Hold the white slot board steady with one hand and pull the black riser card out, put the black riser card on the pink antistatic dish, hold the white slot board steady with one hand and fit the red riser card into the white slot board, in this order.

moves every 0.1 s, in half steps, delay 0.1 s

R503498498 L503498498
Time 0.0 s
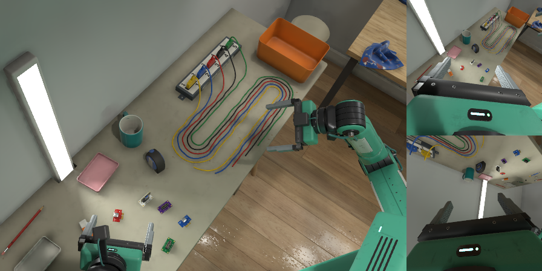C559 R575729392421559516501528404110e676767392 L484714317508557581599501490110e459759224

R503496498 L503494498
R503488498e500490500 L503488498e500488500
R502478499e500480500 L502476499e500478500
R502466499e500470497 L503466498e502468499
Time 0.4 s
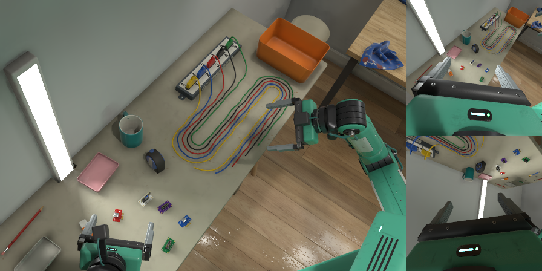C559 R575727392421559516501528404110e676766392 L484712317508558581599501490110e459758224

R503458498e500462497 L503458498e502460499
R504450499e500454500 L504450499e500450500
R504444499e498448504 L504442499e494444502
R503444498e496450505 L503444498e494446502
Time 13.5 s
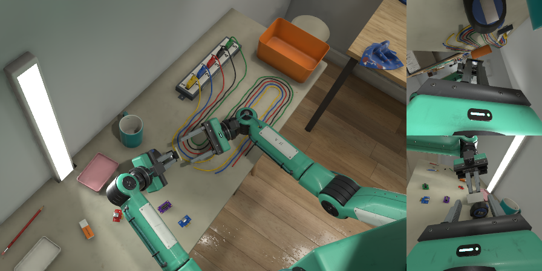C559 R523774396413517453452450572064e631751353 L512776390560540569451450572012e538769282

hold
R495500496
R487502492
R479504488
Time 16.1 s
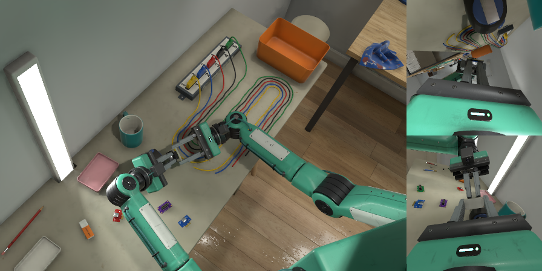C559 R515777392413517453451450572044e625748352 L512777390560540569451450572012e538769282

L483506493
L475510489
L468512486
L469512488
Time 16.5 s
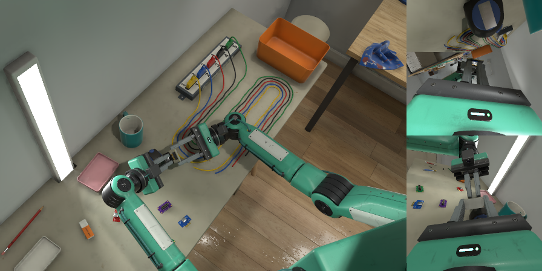C559 R514777392413517453451450572044e625748352 L508778388561540569451450572012e536769282

L481506491
L491502494
hold
hold
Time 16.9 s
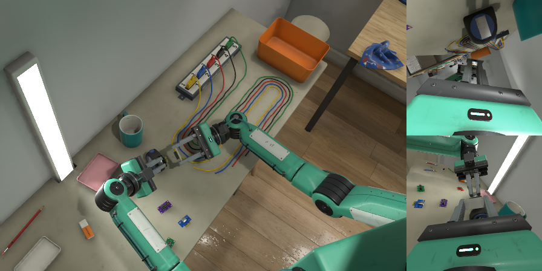C559 R515777392413517453451450572044e625748352 L504780387560540569451450572012e533769281

hold
L494500499499496498500
L482504498495490496500
L466508497489480495500
L450510496483470493500e505500506
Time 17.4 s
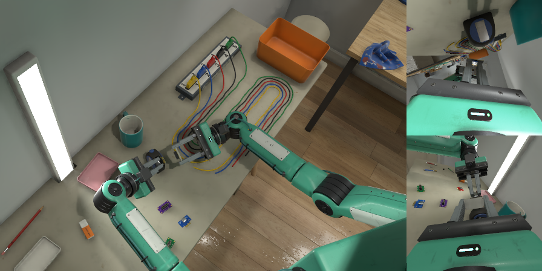C559 R515777392413517453451450572044e625748352 L501781387557541571446453570012e533769281

L436512497479458491500e510500510
L428514500475450489500e508498511
L426516499472448488500e506496515
L422516497471446487500e504496522
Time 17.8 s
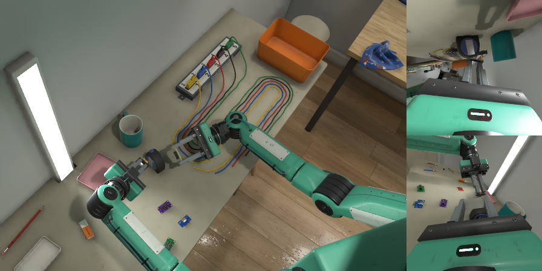C559 R515777392413517453451450572044e625748352 L487784386537550578423469556012e535769281

L422516494471446487500e501494526
L424514493471446487500e499492530
L424514490472446488500e496490535
L426516489472446488500e494488539
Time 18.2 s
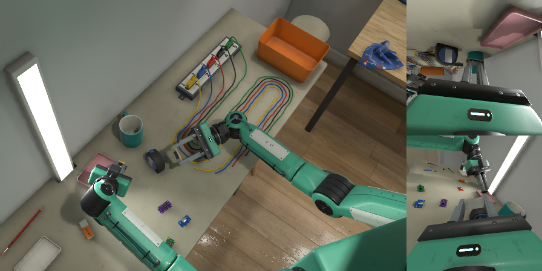C559 R515777392413517453451450572044e625748352 L469788385512564576404488526012e535768286

L429516487472448488500e490486544
L433518486473452490500
L446524490479460491500
L460526492483470493500
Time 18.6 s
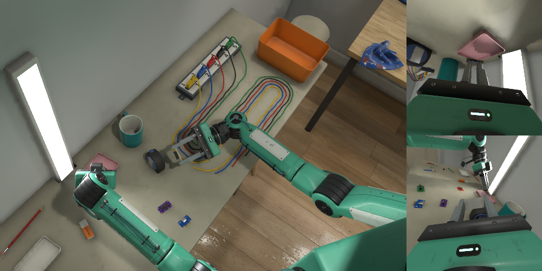C559 R515777392413517453451450572044e625748352 L454792383492578562400498491012e533765294

L478524494489482495500
L492520496494492499500
L500510497
hold
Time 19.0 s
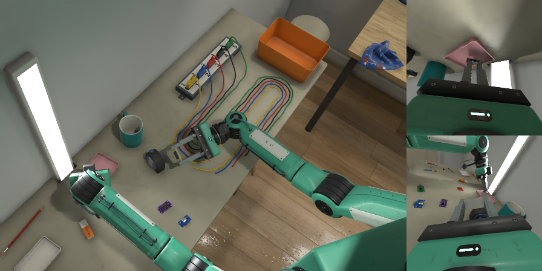C559 R515777392413517453451450572044e625749352 L450798382488582556402500479012e531764297

hold
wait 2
L502500499
L502504499
L502506499
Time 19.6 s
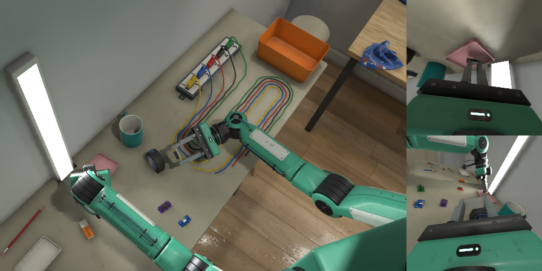C559 R515777392413517453451450572044e625749352 L450798382488582556402500479012e531764297

L502506499
L502508499
L503510498
L503508498
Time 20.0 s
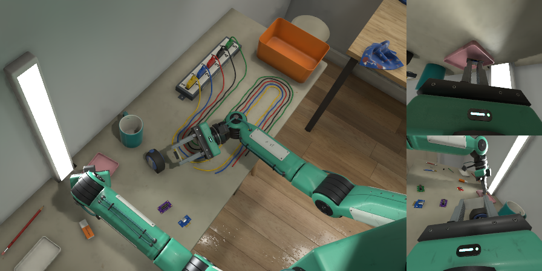C559 R515777392413517453451450572044e625749352 L449800382488582556402500479012e531764297

L503508498
L502508499
L502508499
L502508499
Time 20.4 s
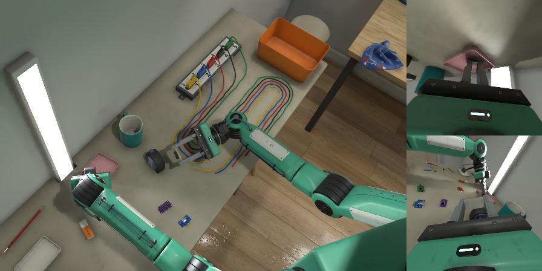C559 R515777392413517453451450572044e625749352 L449803382488582556402500479012e531764297

L503508498
L502496499
hold
L503498500
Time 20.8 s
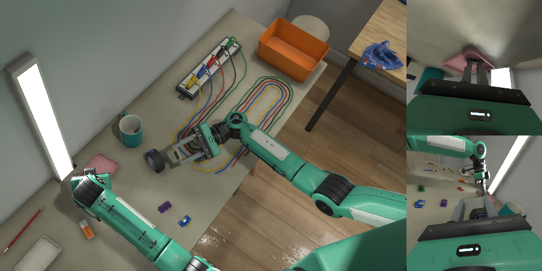C559 R515777392413517453451450572044e625748352 L449804382488582556402499479012e531764296

hold
hold
hold
hold
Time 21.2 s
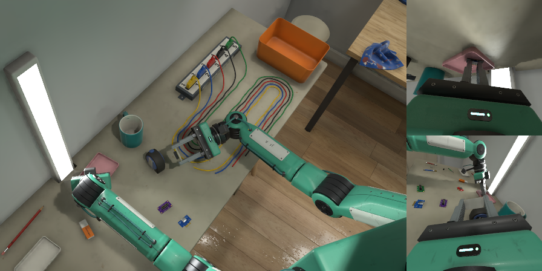C559 R515777392413517453451450572044e625749352 L449804382488582556402499479012e531764296

L502500499
L502504499501500502500
L502498499500500500500
L502496499500500500500
hold
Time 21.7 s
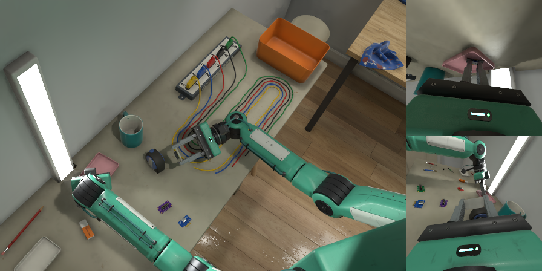C559 R515777392413517453451450572044e625748352 L450804382488582556402499479012e531764296

hold
hold
hold
L503498498500500500516
hold
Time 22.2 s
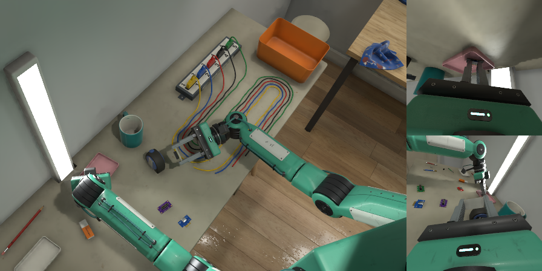C559 R515777392413517453451450572044e625749352 L449803382487582556402499479012e531764296

hold
hold
hold
L503490500
L503482500
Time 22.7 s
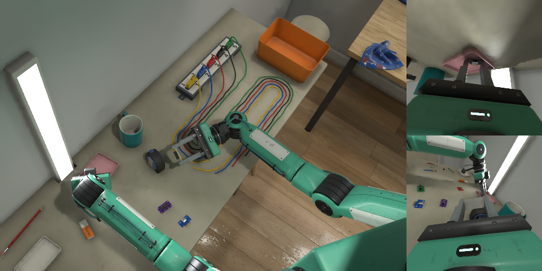C559 R515777392413517453451450572044e625749352 L450804382488582556402499479028e531764296

L503474498500502503500
L505466494498506504500
L509466489493514507500
L516470484487524512500
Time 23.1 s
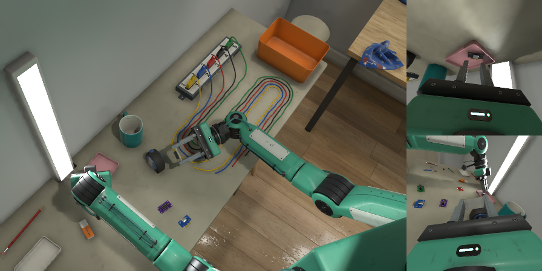C559 R515777392413517453451450572044e625749352 L450798381488582555402497482028e531764296

L524482478480534517500
L527492473475544520500
L529500469473548524500
L528500467473550524500e474504467
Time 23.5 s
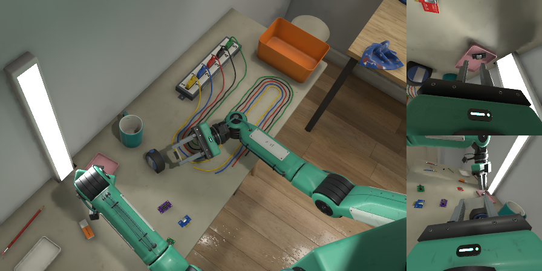C559 R515777392413517453451450572044e625749352 L455795376490589545402483511028e527766291

L528500467473550524500
L528500470473550524500
L528500467471550525500
L527498466470550524500
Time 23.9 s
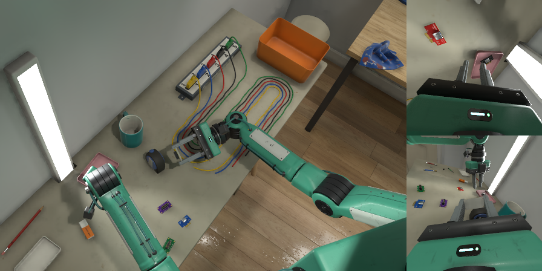C559 R515777392413517453451450572044e625748352 L461796370487595530418473550028e522767282

L526500464472550523500
L524500465473550524500e472496464
L523500464471548525500
L523498464471548525500
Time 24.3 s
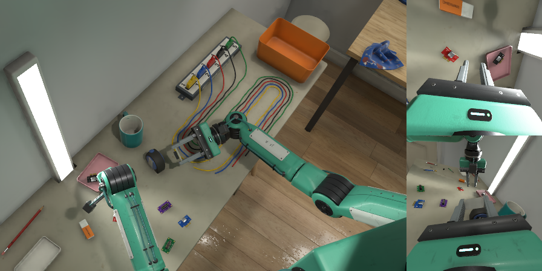C559 R515777392413517453451450572044e625748352 L466796363478596516447475581028e515766273

L523500464471548525500
L524500465473548524500
L523498466475546523500
L521498470475540520500
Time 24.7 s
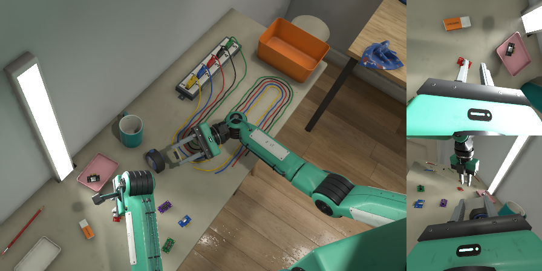C559 R515777392413517453451450572044e625748352 L470796355464593506484487598028e508764264

L515498477480532517500
L509498486488522511500e487494489
L506498491494512505500
hold
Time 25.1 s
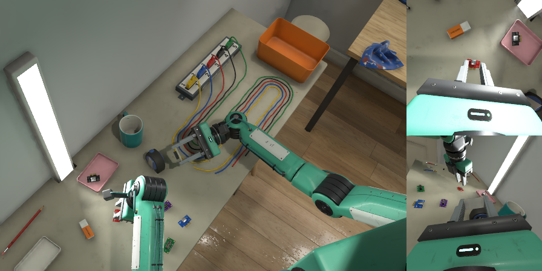C559 R515777392413517453451450572044e625748353 L473796351455589503506499600028e503762258

hold
L500506500
L496516501
L493526500
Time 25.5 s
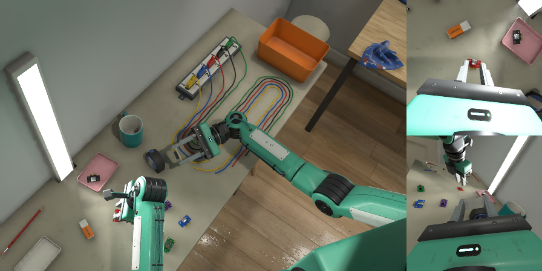C559 R515777392413517453451450572044e625748353 L473798351456590503506500600028e502762258

L491530501501502502500
L493528500
L494522499
L497512500500500500500
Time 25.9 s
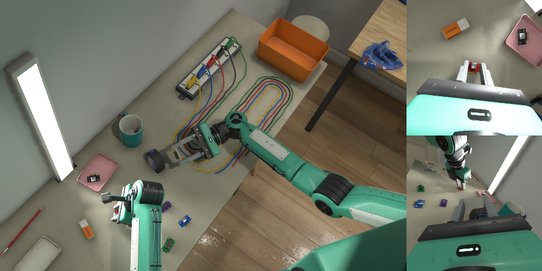C559 R515777392413517453451450572044e625748352 L471804351455589504507499600028e503762257

L500506500
hold
hold
hold
L502502499500500500472
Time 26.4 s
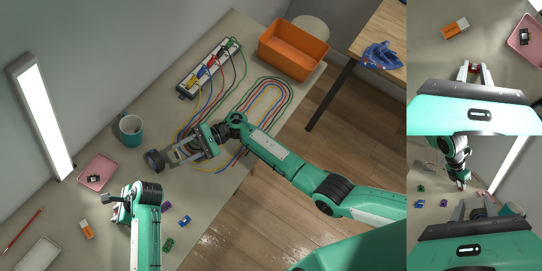C559 R515777392413517453451450572044e625748353 L470805351455589504507500600028e503762257

hold
hold
hold
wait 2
L502496499
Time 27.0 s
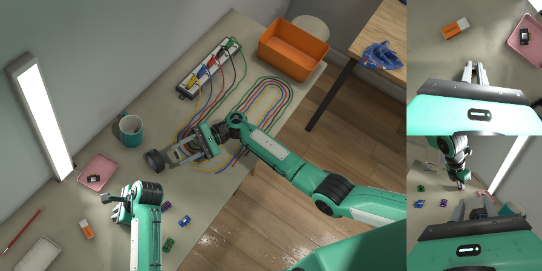C559 R515777392413517453451450572044e625748353 L470805351455589503507500600012e502762257

L503488500
L504472502502500499500
L509458506504498499500
L520454518509492496500e514506519
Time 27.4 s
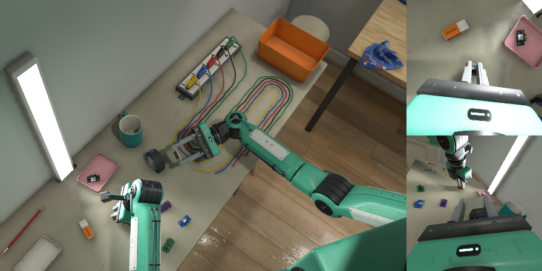C559 R515777392413517453451450572044e625748353 L470802352456589504507499600012e502762257

L533454533519484492500
L549456551528476487500
L562460566534470485500
L571462575539468482500
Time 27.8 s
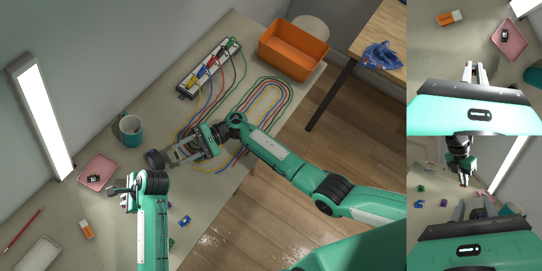C559 R515777392413517453451450572044e625748352 L478793361461591513493483598012e507764263

L574462580542466480500e580522556
L573464578540466481500e583518554
L571466572537468483500e578512550
L563468561531476488500e564506541
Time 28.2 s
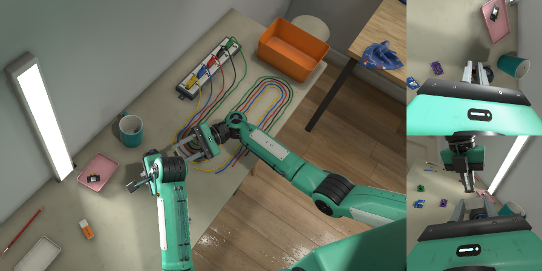C559 R515777392413517453451450572044e625748352 L493785377468590531465459584012e523768274

L557472548523482491500
L545478532515490494500
L534482517508496497500
L523488508
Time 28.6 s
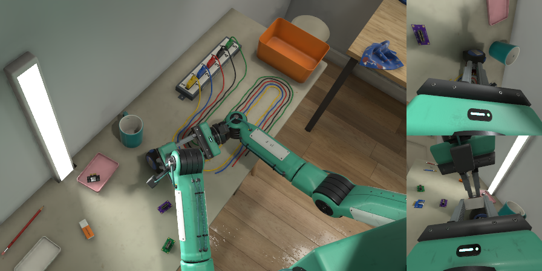C559 R515777392413517453451450572044e625748352 L504780387469586540453450573012e535769280

L515492504
hold
hold
hold
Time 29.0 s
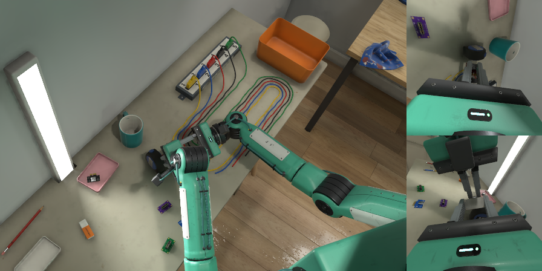C559 R515777392413517453451450572044e625748352 L506779388470586540453449572012e536769282

L504498499
L508496501
L511496502
L511494502502500499500
L511494502
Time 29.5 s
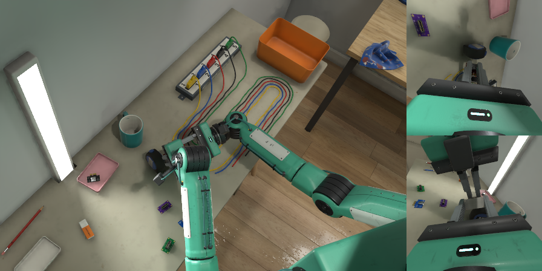C559 R515777392413517453451450572044e625748352 L507779388470586540453449572012e537769282

L510494503
L510494503
L508496501
L507496500
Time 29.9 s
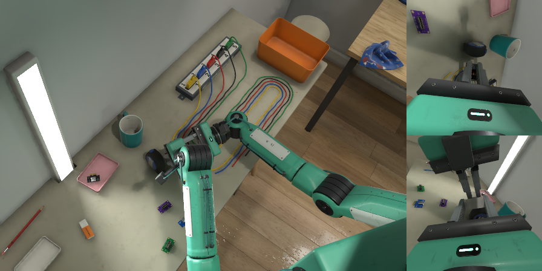C559 R515776392413517453451450572044e626748353 L509778389470586540452449572012e538769283

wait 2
L508496501
L511494502
L514492502
L514492502502502499500
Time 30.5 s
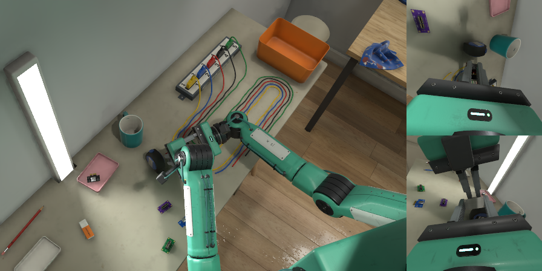C559 R515776393413517453451450572044e626749353 L509778389469586540452449572012e538769283

hold
hold
L507496500
L504496499
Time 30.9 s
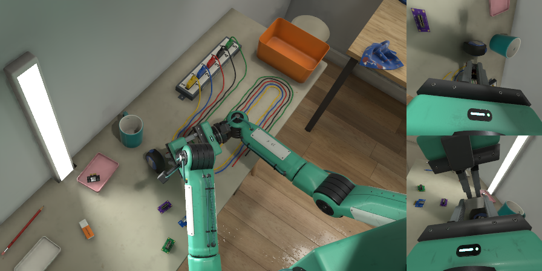C559 R516776393413517453451450572044e626749353 L509778389469586540453449572012e538769284

L500498497
L499498496
hold
hold
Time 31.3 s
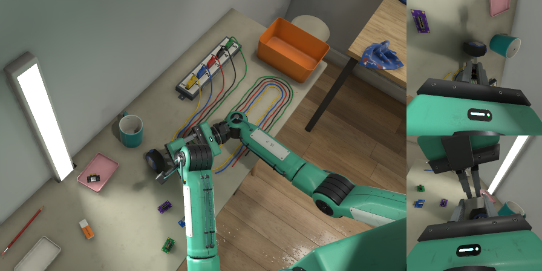C559 R515776392413517453451450572044e626749353 L509778389470586541453449572012e537769283

hold
L504498499500502500511
hold
L502498499
hold
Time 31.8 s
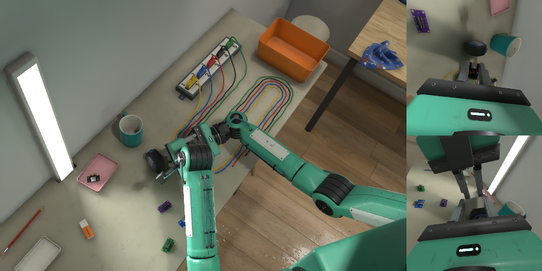C559 R515777392413517453451450572044e625748352 L509778389470586541453449572023e537769283

L500498497502502496500
L500498497506506491500
L496498495512510482500
L494500495517516473500
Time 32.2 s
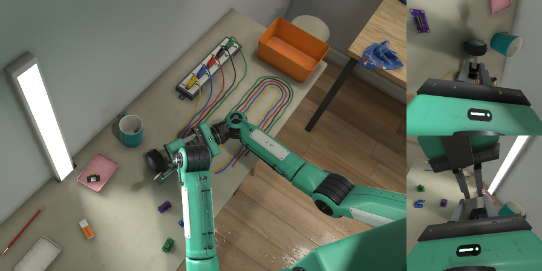C559 R515777392413517453451450572044e625748352 L509778389474586543453450572023e537769282

L488502494521522468500e486504471
L483506490523524466500
L485510496522522469500
L492514503517518473500
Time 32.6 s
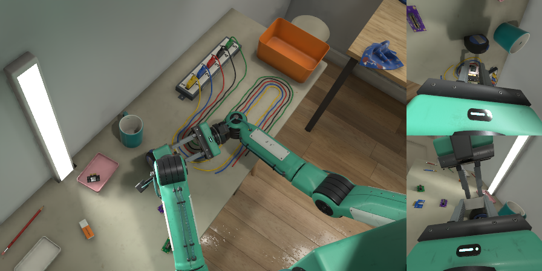C559 R515777392413517453451450572044e625748352 L506779388500582557452450572023e534770276

L499512508514514478500
L504508509511510485500
L505504506
hold
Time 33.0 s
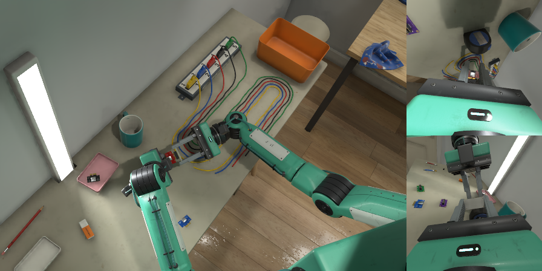C559 R515777392413517453451450572044e625748353 L505783389520574565452450572023e530770273

L502498499502500499500
hold
hold
L507496500498500501500
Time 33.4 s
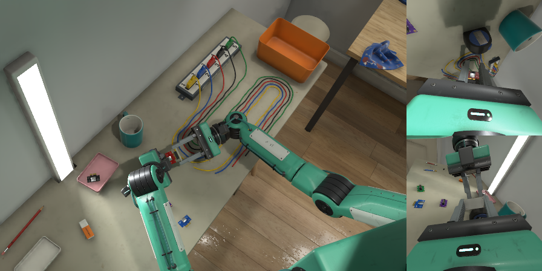C559 R515777392413517453451450572044e625748352 L505783390521573565452450572023e530770273

L511496502
L514494502498498501500
L517492503
L520490503
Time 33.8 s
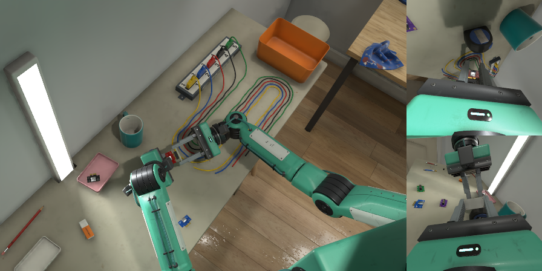C559 R515777392413517453451450572044e625748352 L506782390520574565451450572023e531770274

L522490506e514500512
L523490505
L523490505
hold
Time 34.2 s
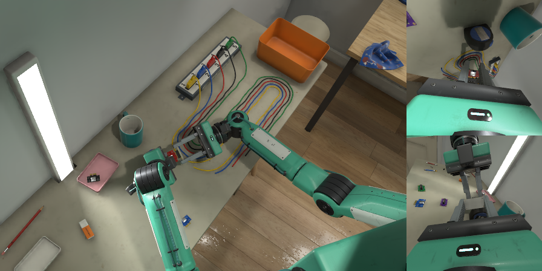C559 R516776393413517453451450572044e626749353 L508782390518574564451450572023e533770274

hold
hold
L521492505
hold
L523490505
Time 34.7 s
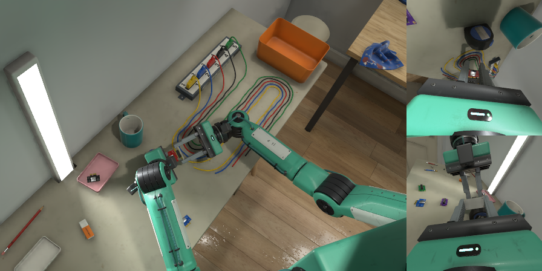C559 R516776393414517453451450572044e626749353 L508781391518575564451450571023e533770275

hold
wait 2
L523490505
hold
L526488506
